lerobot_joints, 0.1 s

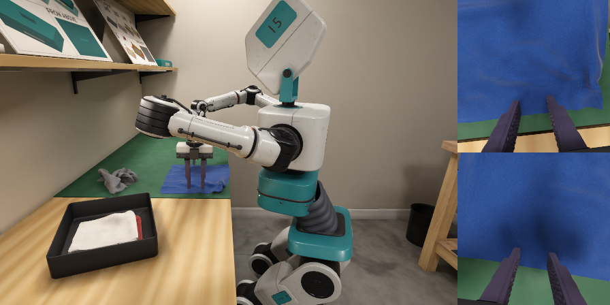R joints 109 30 -109 92 -72 79 -58, 482 -128 29, -2 5 -100, 90 43 0, 42. L joints 112 36 -106 120 -77 76 15, 371 107 28, 2 -5 -100, -91 -42 0, 41. Torso joints 224. Base. Camera -70 876 443, 35 -88 -31, -92 -38 2
{"right_j1.pos": 108.6, "right_j2.pos": 30.3, "right_j3.pos": -108.7, "right_j4.pos": 92.3, "right_j5.pos": -71.7, "right_j6.pos": 79.1, "right_j7.pos": -58.0, "right_grip.pos": 33, "left_j1.pos": 111.6, "left_j2.pos": 35.8, "left_j3.pos": -106.3, "left_j4.pos": 119.9, "left_j5.pos": -77.0, "left_j6.pos": 76.0, "left_j7.pos": 15.5, "left_grip.pos": 32, "t1.pos": 223.9, "forward.pos": 0.0, "left.pos": 0.0, "turn_left.pos": 0.0}

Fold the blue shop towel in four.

{"right_j1.pos": 107.6, "right_j2.pos": 30.0, "right_j3.pos": -109.0, "right_j4.pos": 91.6, "right_j5.pos": -72.3, "right_j6.pos": 78.5, "right_j7.pos": -58.3, "right_grip.pos": 33, "left_j1.pos": 111.6, "left_j2.pos": 35.5, "left_j3.pos": -107.6, "left_j4.pos": 119.7, "left_j5.pos": -77.6, "left_j6.pos": 74.7, "left_j7.pos": 15.6, "left_grip.pos": 32, "t1.pos": 223.4, "forward.pos": 0.0, "left.pos": 0.0, "turn_left.pos": 0.0}
